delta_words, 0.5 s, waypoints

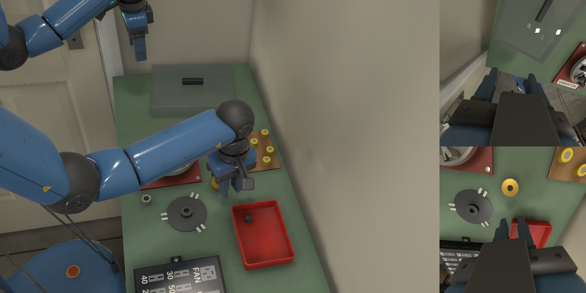R 50 835 583, 1 100 0, 88 0 48, 22. L -190 746 960, 0 100 0, 33 0 -94, 60. Base. Camera 908, 3 76 64, 100 -3 0

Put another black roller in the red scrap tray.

R left 91 up 37 away 90 ccw 35 L right 0 B500500500
